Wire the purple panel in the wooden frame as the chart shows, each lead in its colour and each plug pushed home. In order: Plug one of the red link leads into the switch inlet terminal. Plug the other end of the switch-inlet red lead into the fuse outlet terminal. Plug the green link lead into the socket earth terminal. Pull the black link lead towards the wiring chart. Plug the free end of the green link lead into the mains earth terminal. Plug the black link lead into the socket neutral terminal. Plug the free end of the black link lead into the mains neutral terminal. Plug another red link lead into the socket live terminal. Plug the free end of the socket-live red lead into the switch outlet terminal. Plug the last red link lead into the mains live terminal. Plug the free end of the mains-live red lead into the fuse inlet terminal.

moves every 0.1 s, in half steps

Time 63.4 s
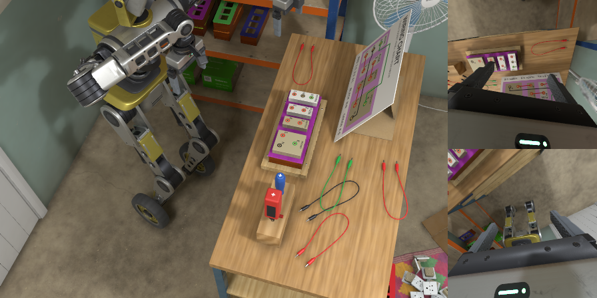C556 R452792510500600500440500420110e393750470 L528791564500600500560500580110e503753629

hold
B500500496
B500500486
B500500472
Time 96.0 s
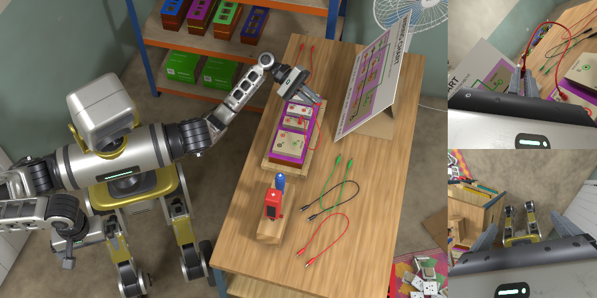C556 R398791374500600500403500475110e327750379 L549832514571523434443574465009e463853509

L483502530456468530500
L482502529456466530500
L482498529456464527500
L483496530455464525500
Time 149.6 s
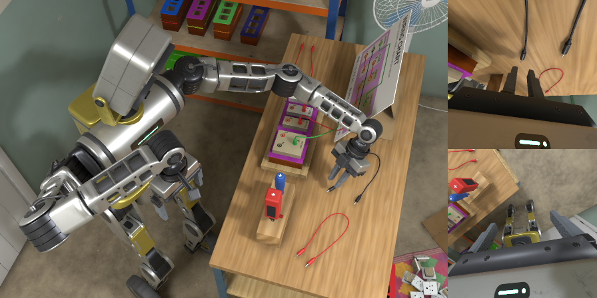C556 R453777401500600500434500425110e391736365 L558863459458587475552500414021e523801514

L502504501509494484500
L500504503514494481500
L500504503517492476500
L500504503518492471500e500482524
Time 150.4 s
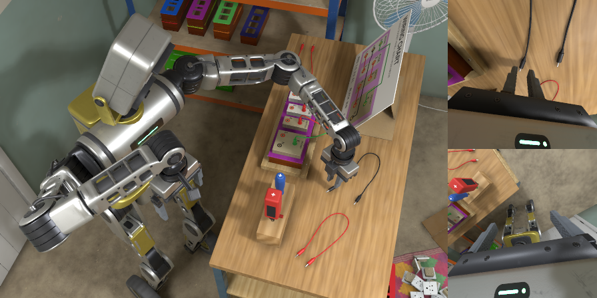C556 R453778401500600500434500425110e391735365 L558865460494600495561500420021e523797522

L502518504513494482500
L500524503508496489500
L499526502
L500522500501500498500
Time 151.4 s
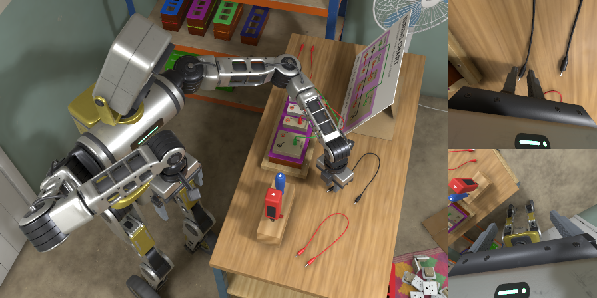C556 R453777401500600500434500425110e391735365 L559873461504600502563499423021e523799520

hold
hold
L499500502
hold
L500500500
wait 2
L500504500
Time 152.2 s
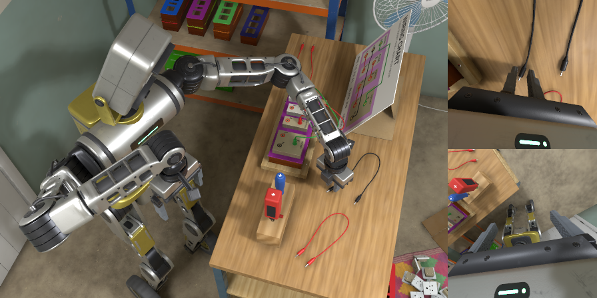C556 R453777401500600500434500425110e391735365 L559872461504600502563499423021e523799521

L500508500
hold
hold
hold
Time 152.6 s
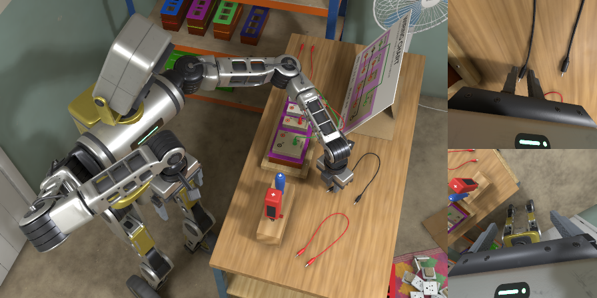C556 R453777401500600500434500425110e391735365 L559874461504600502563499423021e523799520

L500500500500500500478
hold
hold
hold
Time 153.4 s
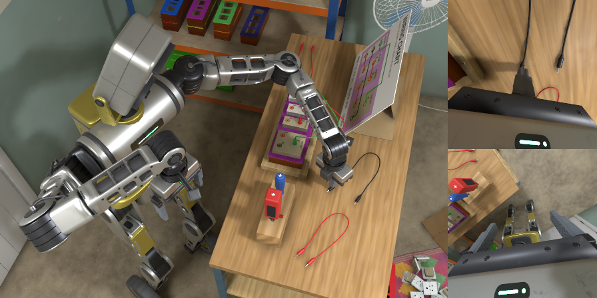C556 R453778401500600500434500425110e391736365 L558867461509600501562495422000e523796523

L490438500488508465500
L490440500487510453500
L487440501487512446500
L488438499486512443500
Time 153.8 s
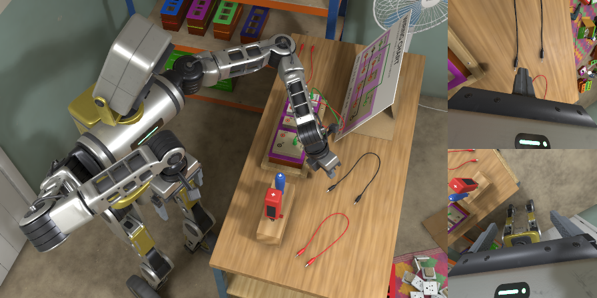C556 R453777401500600500434500425110e391736365 L556854461541591490550469419000e519791536

L490436497488514442500
L491434496489514440500
L494430495490516441500
L496428495493518441500
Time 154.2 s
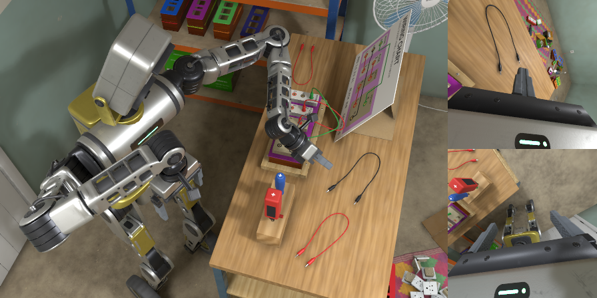C556 R453777401500600500434500425110e391736365 L554841460570568479526447419000e515790544

L501434496498520442500
L508442496500524446500
L515452503503526448500
L517466514507528453500
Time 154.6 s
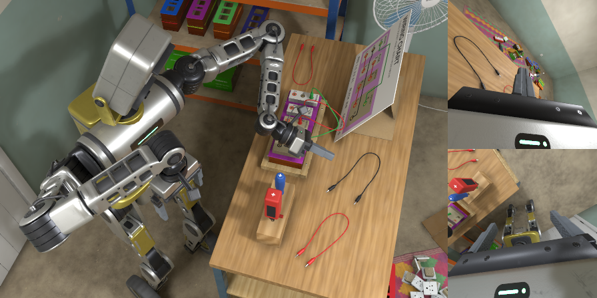C556 R453777401500600500434500425110e391736365 L555828459587534464489442419000e512789550

L514482532513532458500
L508496550518532461500
L493510569524532463500
L473520582527532465500
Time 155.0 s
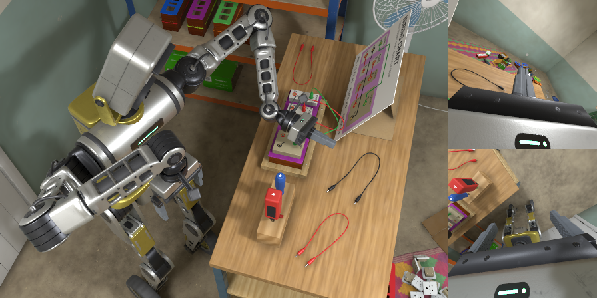C556 R453777401500600500434500425110e391736365 L557825468584512446455460420000e501782562

L457526585532534469500e428452552
L440526577536538477500
L427522564536542484500
L419514545536546491500
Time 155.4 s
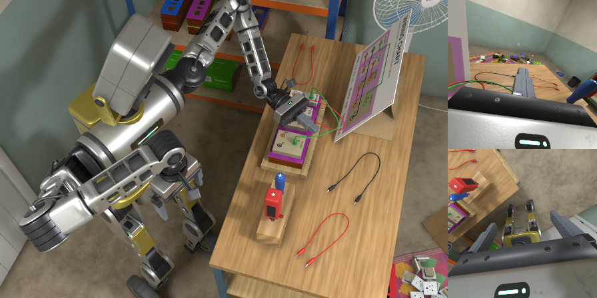C556 R453777401500600500434500425110e391736365 L544831487566514426426494433000e484770572

L418506525534550500500
L421500510531552508500
L430506501526548511500
L442516495521542512500
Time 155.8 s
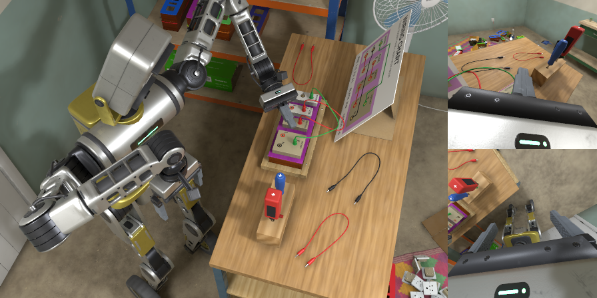C556 R453777401500600500434500425110e391736365 L527832492536536414407503463000e478754570

L457530491513532509500
L473548493508520506500
L486556495503510502500
L496556499502504501500
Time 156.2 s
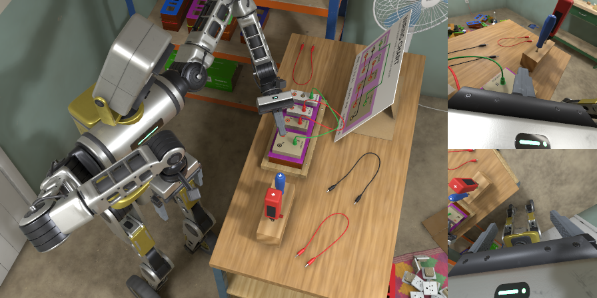C556 R453777401500600500434500425110e391736365 L520842491519544412402500479000e485756567

L498542499
hold
L501502498500500500500
hold
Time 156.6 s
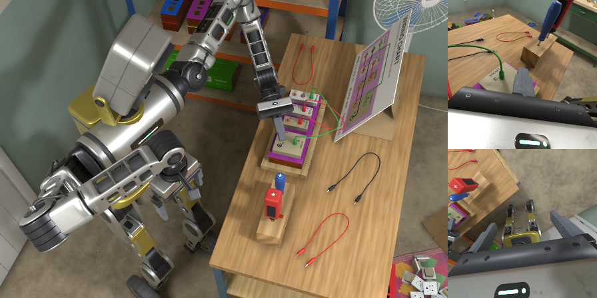C556 R453777401500600500434500425110e391736365 L520847490519544412402500479000e488760567

L500500500
L515488496498502499522
L543466489496506499500
L567450482492508501500
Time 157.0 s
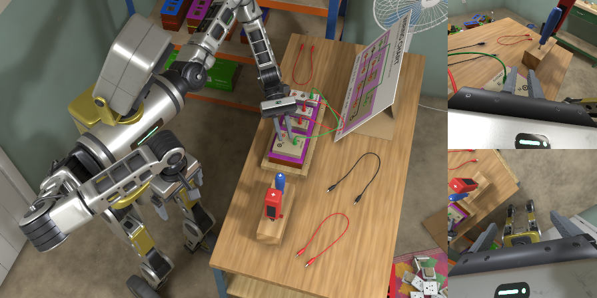C556 R453777401500600500434500425110e391736365 L523845490518543411402500481022e489759566

L584442476488502506500
L585446475485492514500
L579458476484482523500
L566472481484472533500
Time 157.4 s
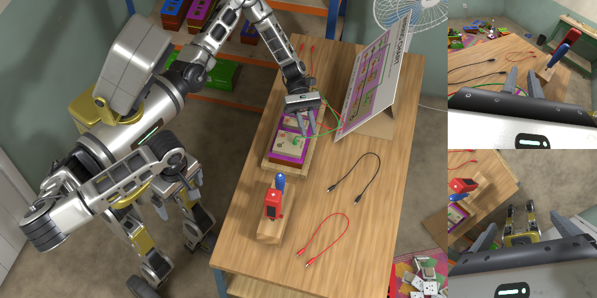C556 R453777401500600500434500425110e391736365 L542833484517535408403488478022e493760564

L550486485485466541500
L535494488487464545500e500510503
L526500491488464548500
L519502491491462547500
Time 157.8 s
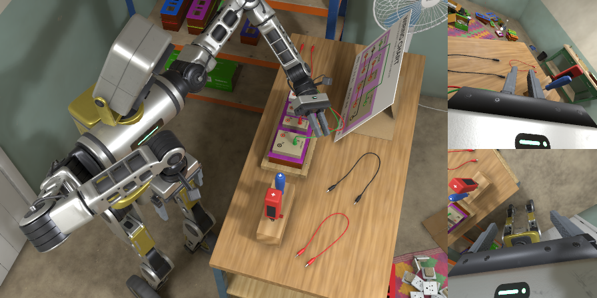C556 R453778401500600500434500425110e391736365 L551831481530533411422455457022e494762564

L514504491495462548500
L511504491496462546500
L507508490501460543500
L504510491504466532500
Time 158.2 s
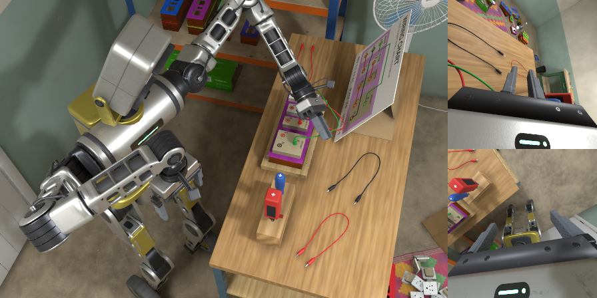C556 R453777401500600500434500425110e391736365 L553832480540542419452433442022e494761564

L500508493505478521500
L499506494505488513500
L501504496506490509500e489542519
L501504496505490506500
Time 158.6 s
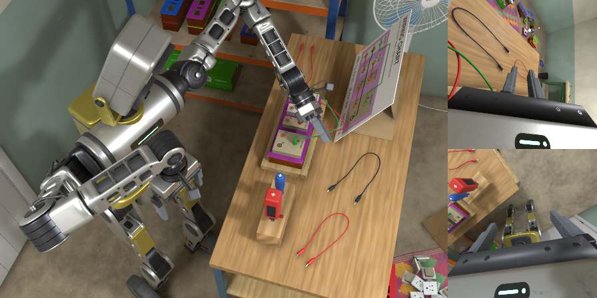C556 R453777401500600500434500425110e391736365 L553834478545552428474430433022e491767567

L500502493504490508500
L500504493506490509500
L502504494506490509500
L503508490509486514500
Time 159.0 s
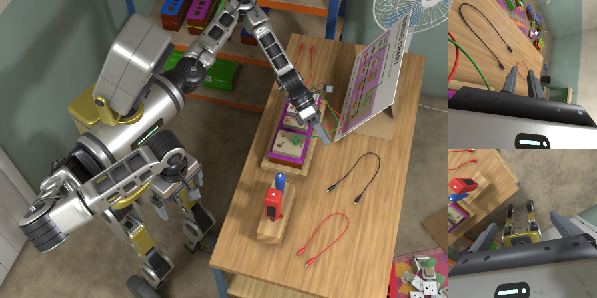C556 R453778401500600500434500425110e391735365 L554835477547558433484432429022e491773568

L502520480519480528500
L505532472524476539500
L507542470525480547500
L508546471521484552500
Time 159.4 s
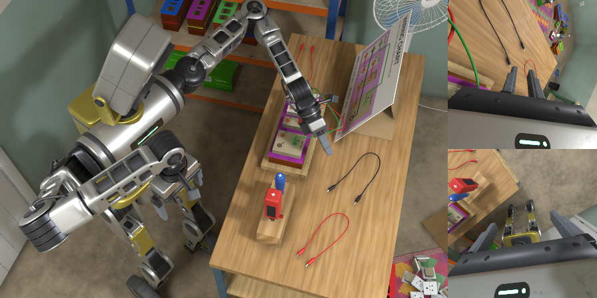C556 R453777401500600500434500425110e391735365 L555841471537579451513443419022e502781561

L507546473516488556500
L507542476514490559500
L507538476512490558500e550536423
L507534476512488558500e548528416
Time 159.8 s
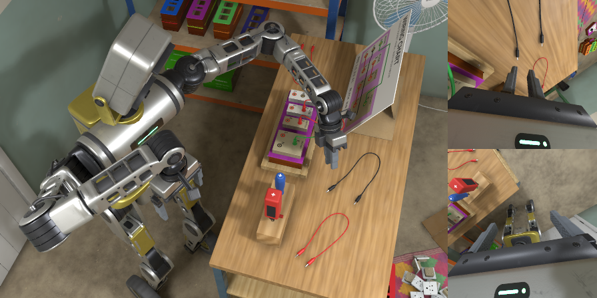C556 R453777401500600500434500425110e391735365 L556850465503593462541464416022e514790545

L508532479512488558500
L507532480512488553500
L506536485510488544500
L505538489508492533500
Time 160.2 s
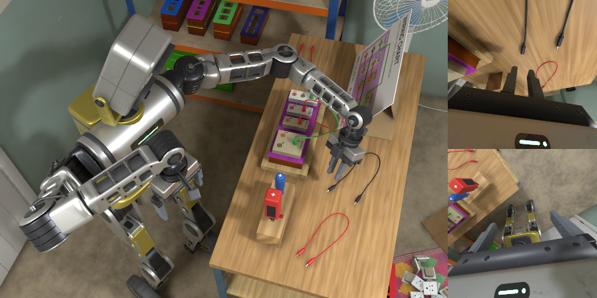C556 R453777401500600500434500425110e391736365 L557856461472590468556488418022e522797526

L502538494506494522500
L501530498505496511500
L502516501
L502504501500500500500
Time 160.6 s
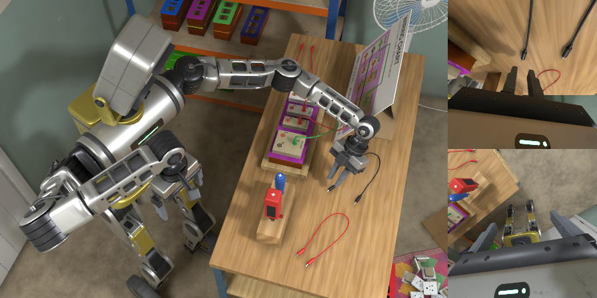C556 R453777401500600500434500425110e391736365 L558863460460587470560500420022e523800518

hold
hold
L502512501
L502524501
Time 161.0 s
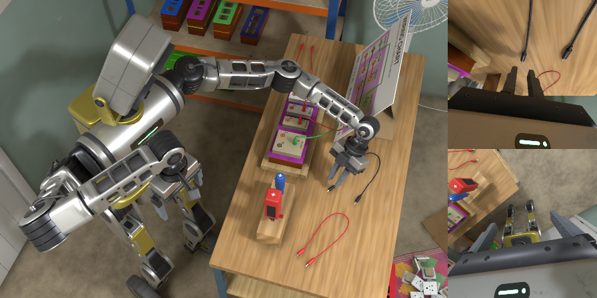C556 R453777401500600500434500425110e391736365 L558864460460587470559500420022e523801517

L499532502
L499534502
L500534503
L502528501
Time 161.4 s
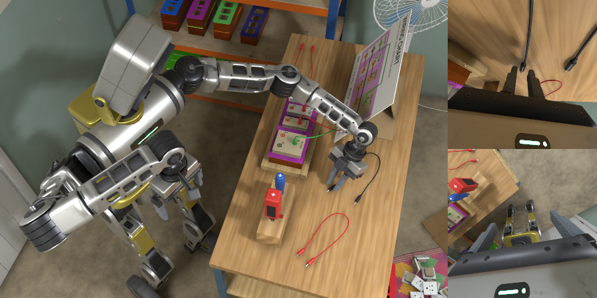C556 R453777401500600500434500425110e391736365 L558872460460586470559500420022e522804515

L500520500
L500514500
hold
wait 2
L500502500500500500478
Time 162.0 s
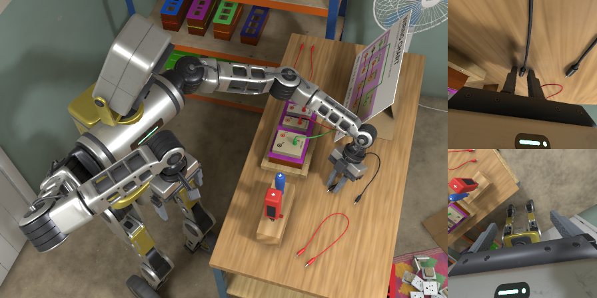C556 R453777401500600500434500425110e391736365 L558874460460586470560500420022e522805514

hold
hold
hold
L500492500498502499500
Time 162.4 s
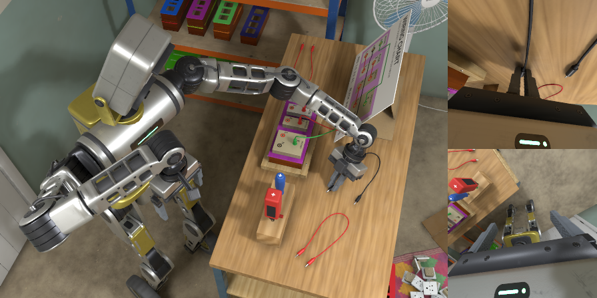C556 R453777401500600500434500425110e391736365 L558874461460586470560500420009e522805514

L497470500497504498500
L496446502495510494500
L493430507490520490500
L487422511483532486500
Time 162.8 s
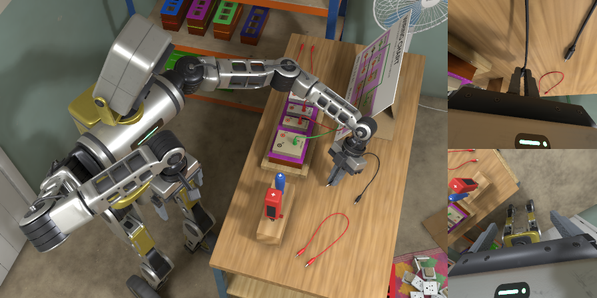C556 R453777401500600500434500425110e391736365 L557864461461587469552493415009e522801521

L482418514478542479500
L480416518474546474500
L480414518474546471500
L477418518472546470500
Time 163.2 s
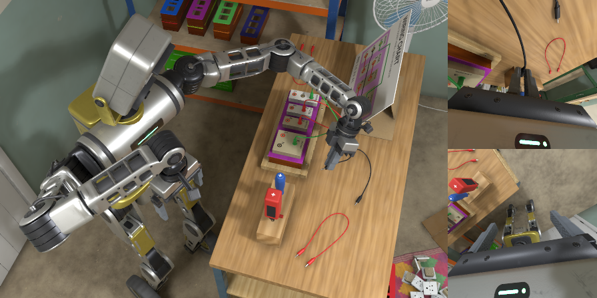C556 R453777401500600500434500425110e391736365 L553846465468588466519470406009e520793534

L476424520472546467500
L475436521470546466500
L472450522470546466500
L471466523471544465500
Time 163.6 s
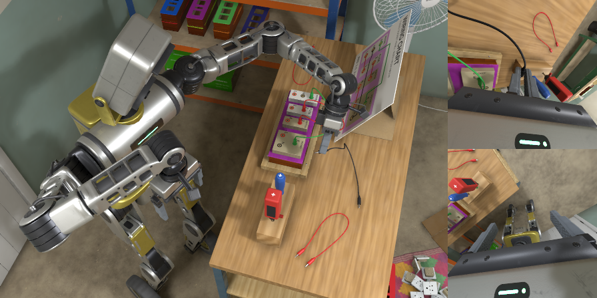C556 R453777401500600500434500425110e391736365 L548833469476587457482453414009e513787548

L469482527472542463500
L465490529472542463500
L462496529474542461500
L461500531472540460500
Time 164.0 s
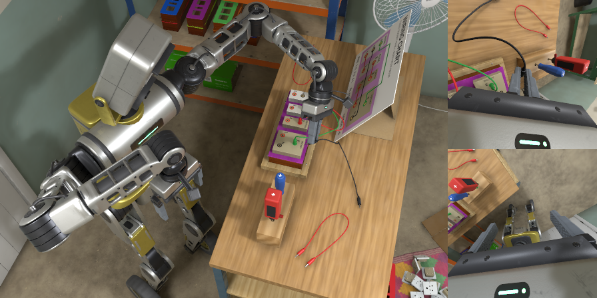C556 R453777401500600500434500425110e391736365 L540829475486582444438449440009e501780561

L461500534470536456500
L461502534471532455500e423466548
L458502534472528453500e415478547
L458504534471522452500e411490542
